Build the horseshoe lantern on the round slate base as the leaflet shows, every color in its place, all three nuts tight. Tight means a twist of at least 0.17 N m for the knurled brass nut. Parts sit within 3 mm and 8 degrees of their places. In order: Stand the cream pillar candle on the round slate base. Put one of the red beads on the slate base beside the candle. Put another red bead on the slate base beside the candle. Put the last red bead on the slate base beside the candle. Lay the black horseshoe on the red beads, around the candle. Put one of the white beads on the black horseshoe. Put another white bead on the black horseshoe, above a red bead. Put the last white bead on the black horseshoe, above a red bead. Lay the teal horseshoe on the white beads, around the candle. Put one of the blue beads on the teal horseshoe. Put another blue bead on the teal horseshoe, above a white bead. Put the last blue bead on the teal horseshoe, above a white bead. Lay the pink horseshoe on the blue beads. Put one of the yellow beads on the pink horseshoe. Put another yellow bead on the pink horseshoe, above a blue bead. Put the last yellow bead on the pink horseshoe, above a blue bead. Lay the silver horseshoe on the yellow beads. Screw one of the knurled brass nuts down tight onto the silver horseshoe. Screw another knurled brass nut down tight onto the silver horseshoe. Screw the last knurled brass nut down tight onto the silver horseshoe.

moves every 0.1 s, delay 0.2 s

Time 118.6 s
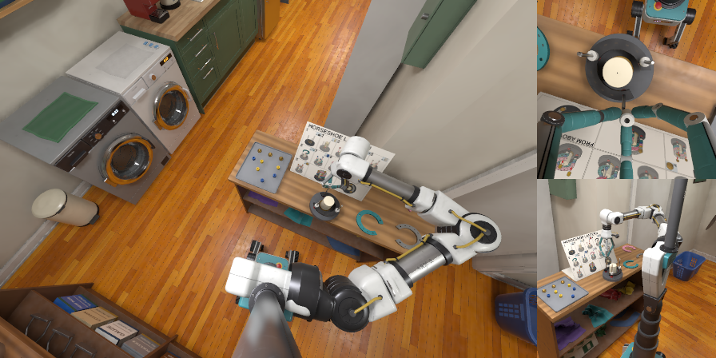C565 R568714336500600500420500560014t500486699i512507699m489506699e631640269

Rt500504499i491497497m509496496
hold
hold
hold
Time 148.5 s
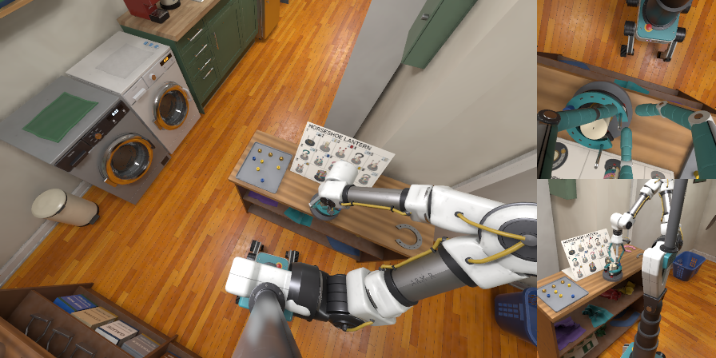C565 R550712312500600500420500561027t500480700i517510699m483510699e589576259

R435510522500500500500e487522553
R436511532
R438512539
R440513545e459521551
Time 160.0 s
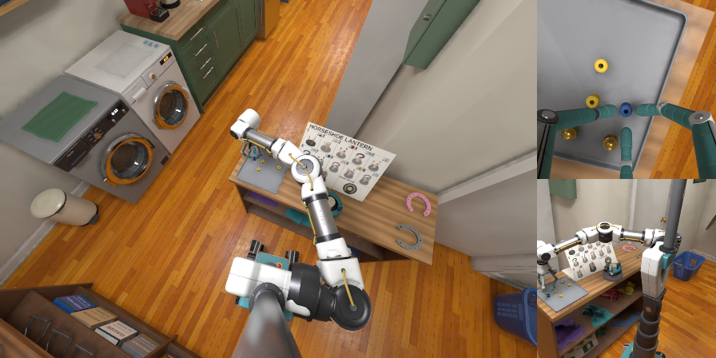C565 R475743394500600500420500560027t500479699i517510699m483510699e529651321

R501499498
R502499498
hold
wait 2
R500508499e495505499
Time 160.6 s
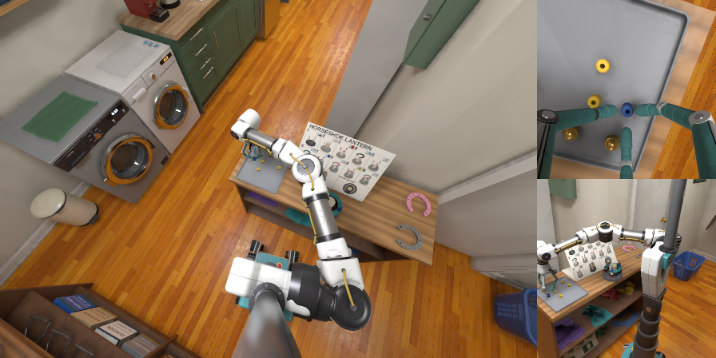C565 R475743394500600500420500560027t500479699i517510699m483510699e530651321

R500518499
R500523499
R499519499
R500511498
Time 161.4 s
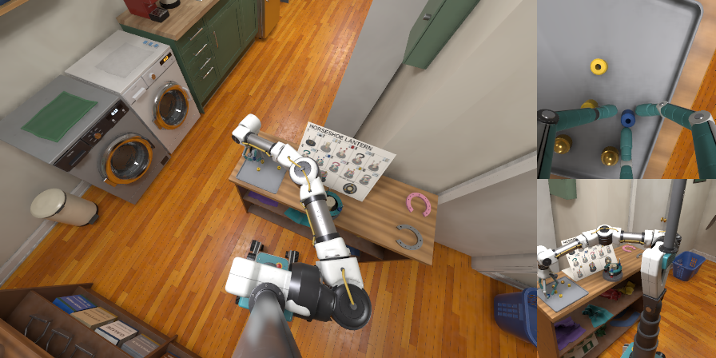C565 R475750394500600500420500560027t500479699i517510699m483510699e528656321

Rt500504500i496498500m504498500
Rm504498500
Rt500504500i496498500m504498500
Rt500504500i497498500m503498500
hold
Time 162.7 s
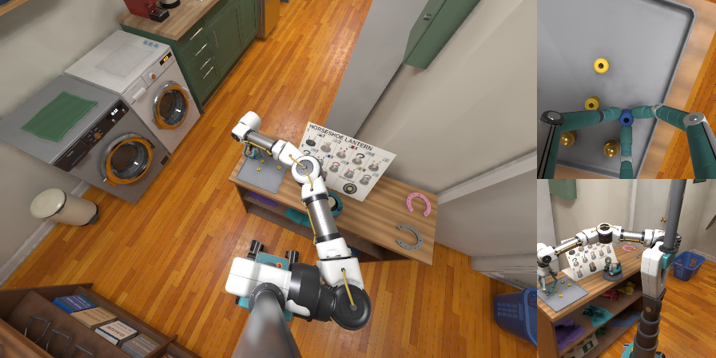C565 R476742393500600500420500560014t500486699i512506699m489506699e532650321

R548452468
R558465462
R563474459e576465482
R565480457e573470477
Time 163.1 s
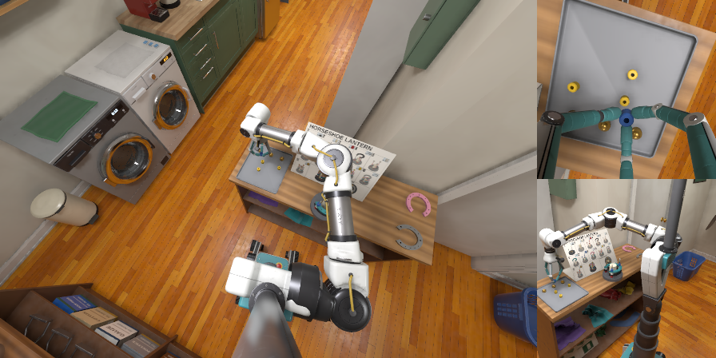C565 R491725384500600501420499560014t500486699i512507699m489507699e555631319

R565482457e569473472
R564483458e567479468
R563483458e564483465
R563484458e561486461
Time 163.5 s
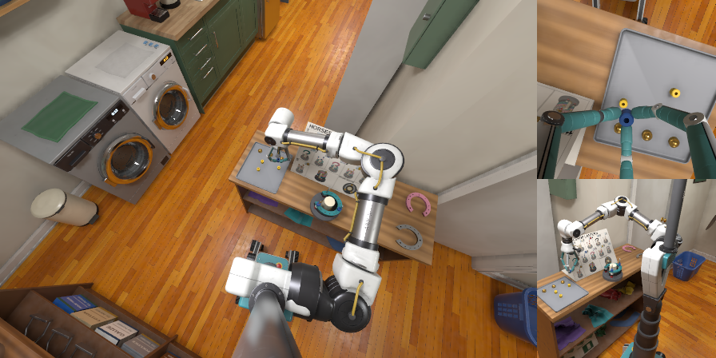C565 R514718370500600501420499560014t500486699i512507699m489507699e580620310

R564486458i492496498m509495497e559489457
R564487458e557492453
R564489458e556497450
R564491458e554502447
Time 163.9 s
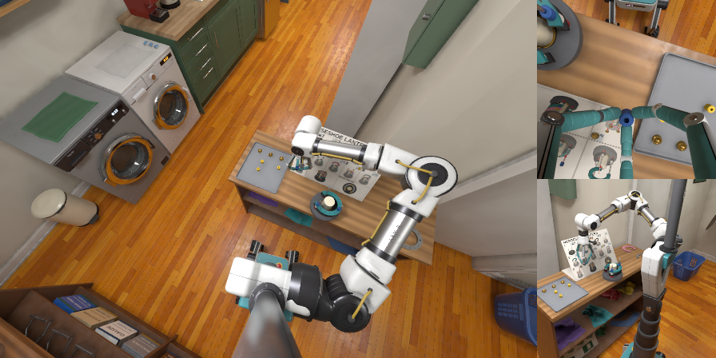C565 R536713356499600501420499560014t500486699i512507699m489506699e601615295

R563495458e551508445
R559499461e545511446
R551502466e537513452
R536507476
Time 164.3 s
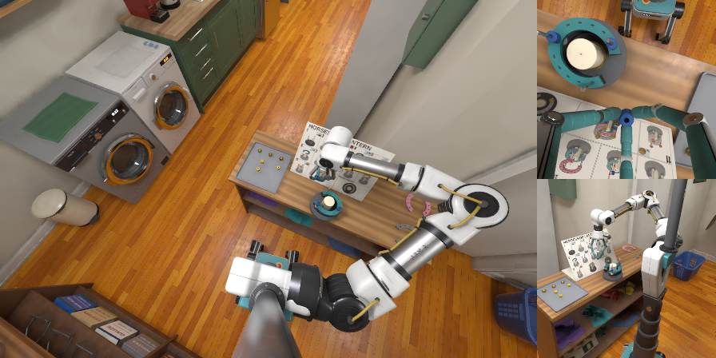C565 R559711342499600501420499560014t500486699i512507699m489506699e619617276

R521510485
R508509493
hold
hold
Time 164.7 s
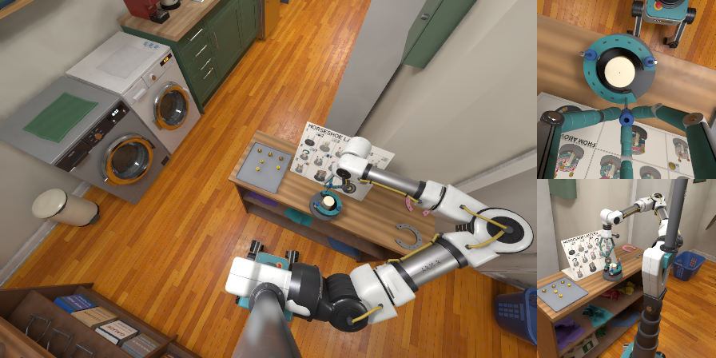C565 R569714336499600500420499560014t500486699i512507699m489506699e626621267

R499499499
R499499499
hold
hold
hold
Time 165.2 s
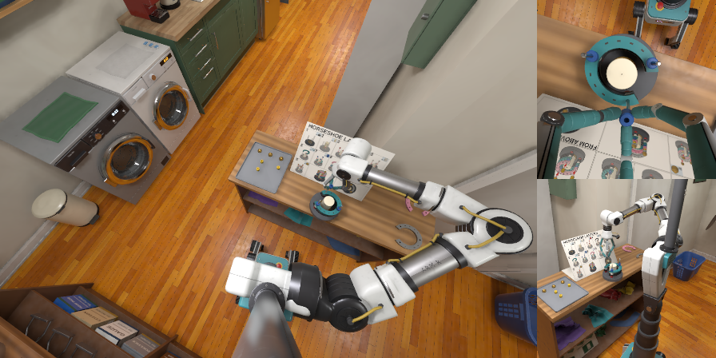C565 R569715336500600500420500560014t500486699i512507699m489506699e626621267

R497499500
hold
hold
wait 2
R499500499
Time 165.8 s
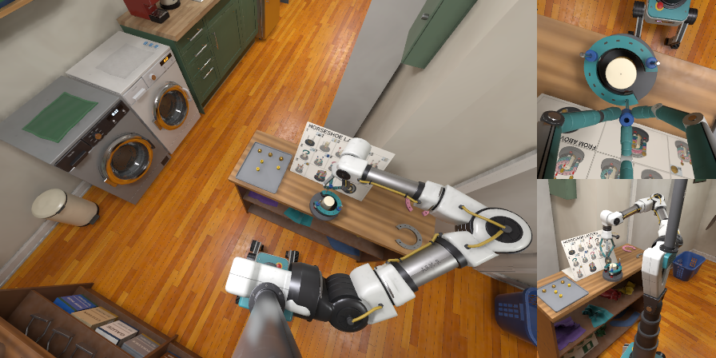C565 R569715336500600500420500560014t500486699i512507699m489506699e626621268

R498502500
R497504500
R498505500
R498505500
hold
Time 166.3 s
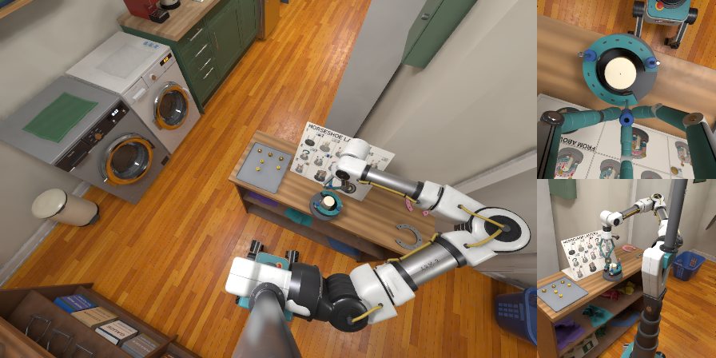C565 R568716336500600500420500560014t500486699i512507699m489506699e626621268

hold
R498500499t500505499i491496497
hold
hold
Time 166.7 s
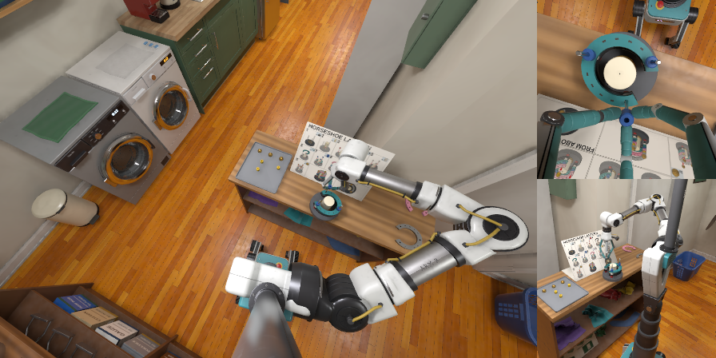C565 R568717336500600500420500560014t500486699i512507699m489506699e626622268

R499501499
R499504499
R499510499
R499517499
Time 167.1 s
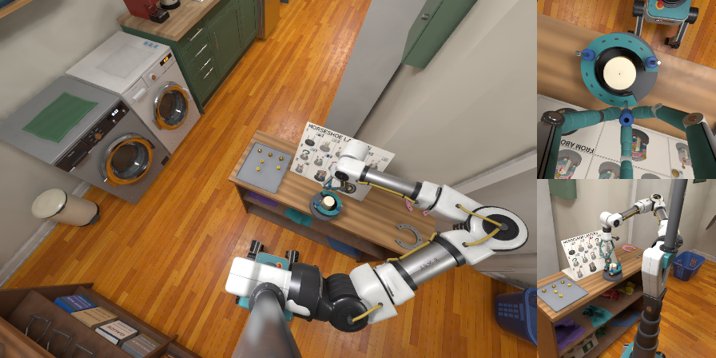C565 R568718336500600500420500560014t500486699i512507699m489506699e626622269

R499526499e502510504
R499532499
R498527500
R499517500
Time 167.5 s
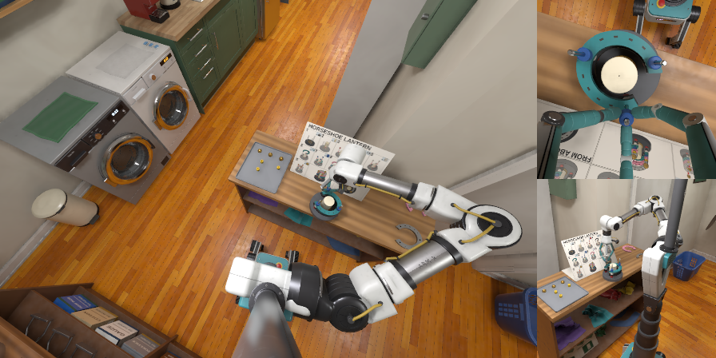C565 R568726336500600500420500561014t500486699i512507699m489506699e626625271

R499507499
hold
hold
hold
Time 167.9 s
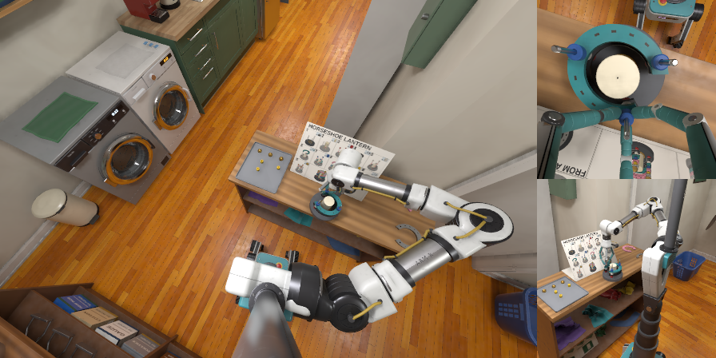C565 R568731336500600500420500560014t500486699i512507699m489506699e626627272

R498500500t500504499i493497498m507497498
Rt500501499i498499499m502499499
Rt500499500i501500500m499500500
R499497499t500499500i501501500m499501500
R499485499t500498500i502501500m499501500
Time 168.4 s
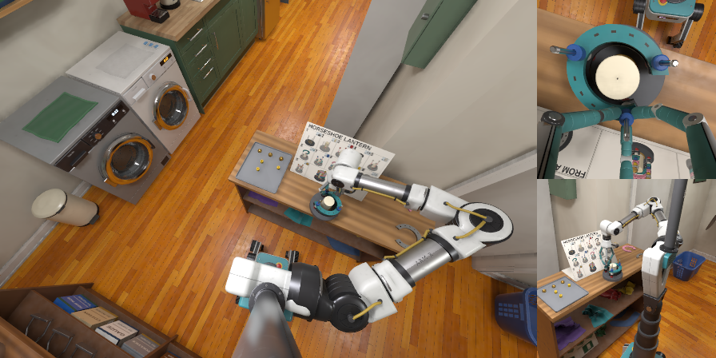C565 R568732336500600500420500560015t500485699i512507699m488507700e626627272

R500469499t500497500i502501500m498501500
R504451498t500494500i505503500m494503500e502481482
R512442494t500489500i509506500m490506500
R532453487500501500500t500485501i513508500m487508500
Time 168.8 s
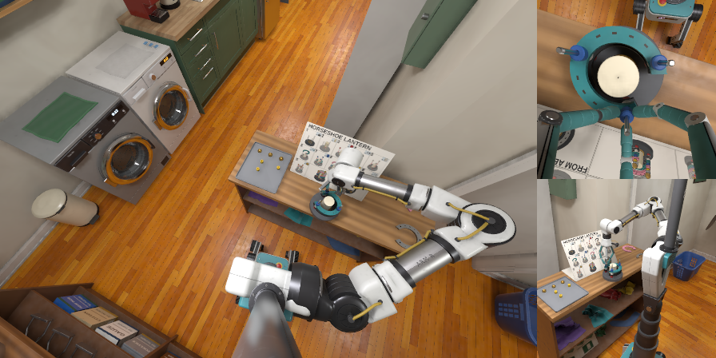C565 R568725336500600500420500560021t500482699i515508699m486508700e626624269

R553472481500502500500t500483501i515508500m485509500
R568492477499503500500t500483500i515508500m485509500e526521445
R573501477499503500500t500483500i515509500m485509500
R573505480500503499500t500483500i515509500m485509500e521535450
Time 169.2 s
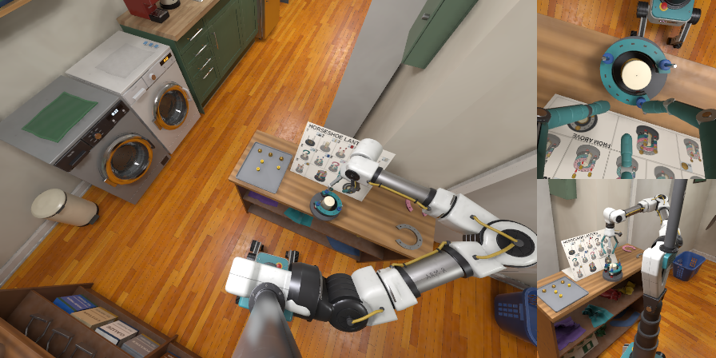C565 R582711332499600501421499562059t500463700i530518700m470518700e634625253

R573507483500504499500t500484500i515509500m485509500e517539457
R573509488500504499500t500484500i515509500m485508500e512533464
R574510492499504499500t500484500i515509500m485508500e507523474
R575510496499504498500t500484500i515508500m485508500e504515482
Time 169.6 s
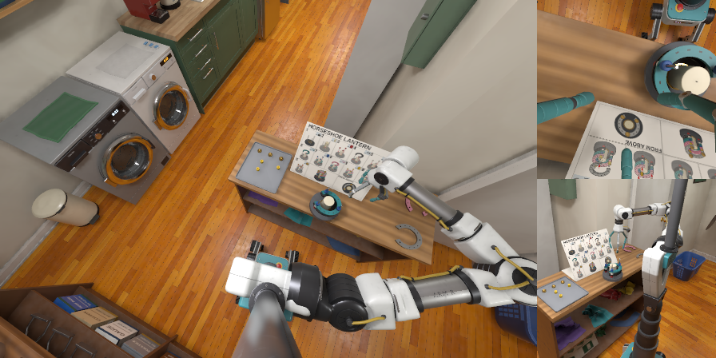C565 R607713326499600501424499565104t500441700i550529700m450529700e639637238

R575511498500505498500t500490500
R575511501500505498500m495503499
R575511502500505499500
R575510503500504499500
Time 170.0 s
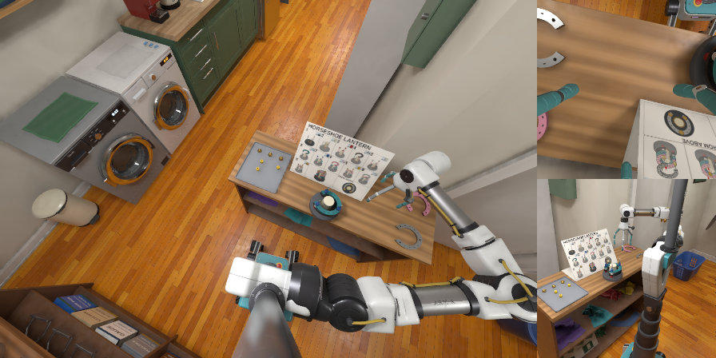C565 R634717325499600500427499569141t500423700i566538700m434538700e640642233

R575511503500504499500
R575511503501504498500
R574513503501504498500
R572517503501504498500
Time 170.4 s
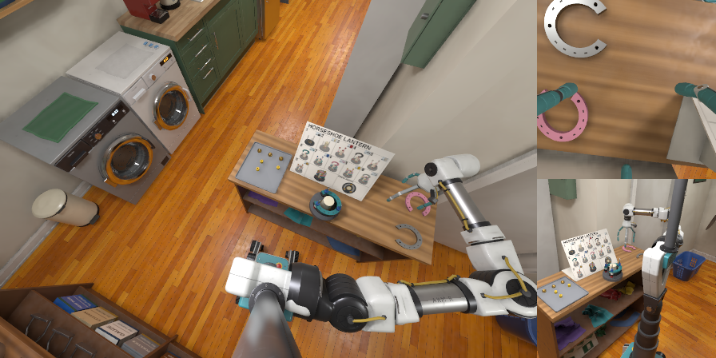C565 R661722326498600499431499572142t500422700i567538700m433539699e640643237

R567524503
R554534502500503498500
R537541502
R519538501e494516530
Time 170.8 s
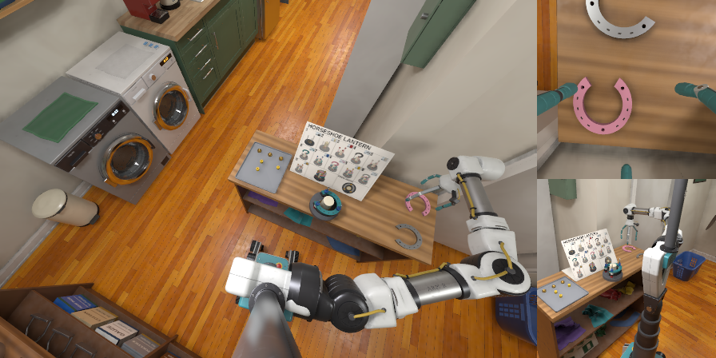C565 R686729327499600500434499575142t500422700i567538700m433539699e638645250

R506529500
R500515500
R498506499
hold
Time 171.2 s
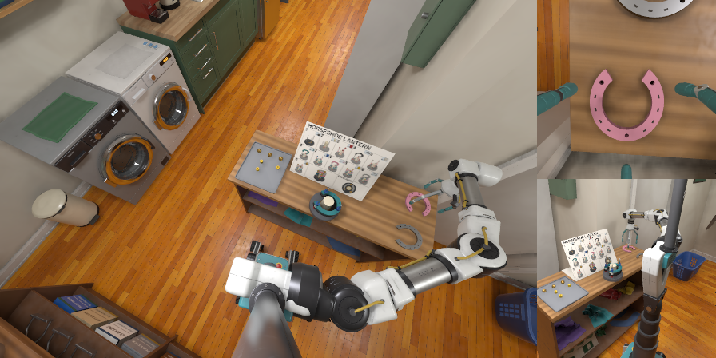C565 R693741327500600499435500576142t500422700i567538700m433539699e636649256

hold
hold
hold
hold
R497497498
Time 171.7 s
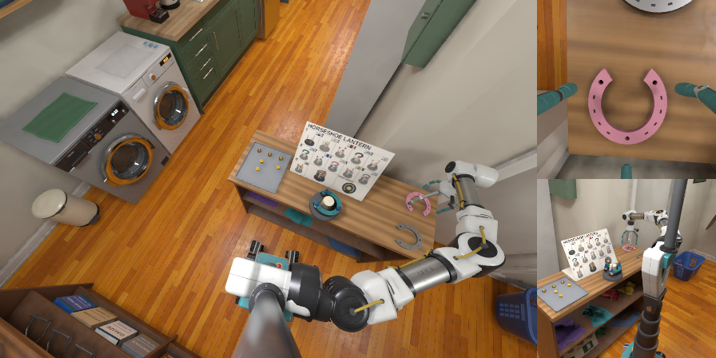C565 R694743328500600500435500576142t500422700i567538700m433539699e636649256

R496497498
hold
hold
hold
R498512498
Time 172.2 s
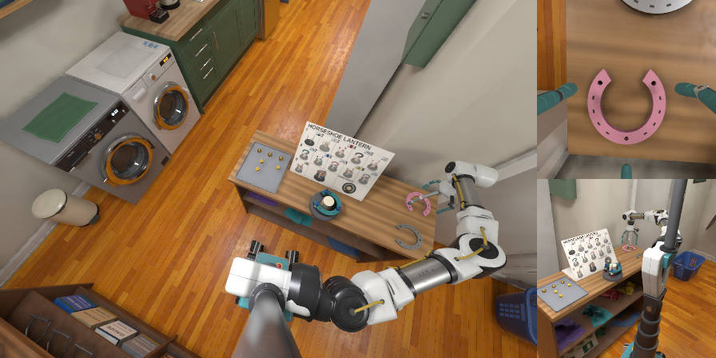C565 R693742327500600500435500576142t500422700i567538700m433539699e636649256

R498524498500501500500
R498527498
R498520499
R498509498
hold
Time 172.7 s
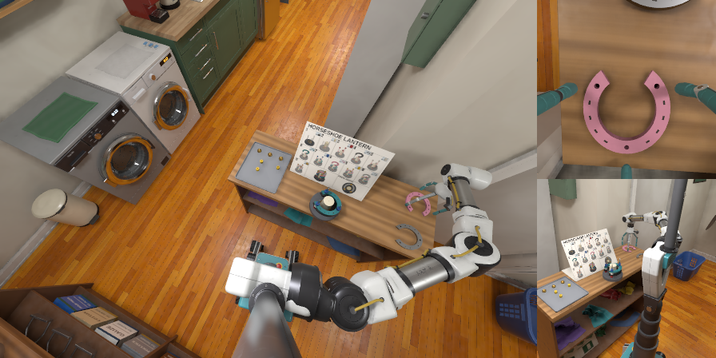C565 R693750327500600500436500577142t500422700i567538700m433539699e636652258

hold
hold
Rt500504499i496498499m506497500
Rt500510499i491495499m510494500
Rt500511500i490495500m510494500
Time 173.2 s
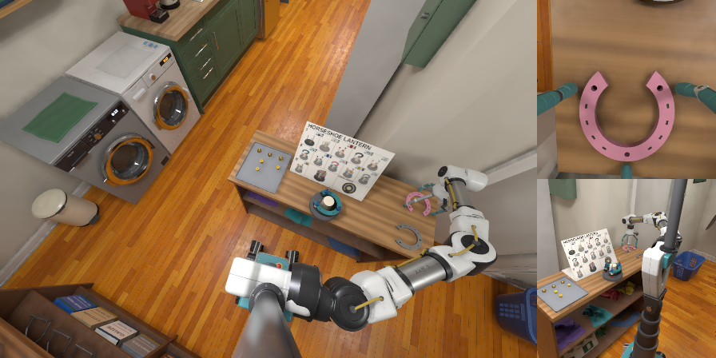C565 R693752327500600500436500577139t500424700i566538700m434538699e636653258

Rt500505501m506496501
Rt500510501i485491501m516491501
Rt500519500i474485500m527485500
Rt500524500i468482500m532482499
Ri469482499
R497490498t500522500i469481499
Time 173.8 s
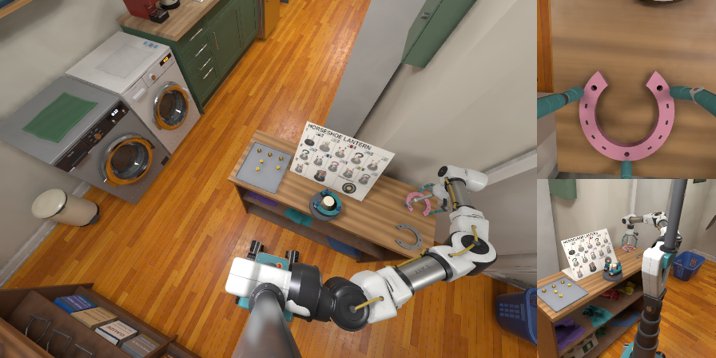C565 R693752327500600500436500577122t500433700i559534699m442534700e636653258

R497476499
R492457499e502484492
R483438498e504477483
R468432497500502500500e505475472
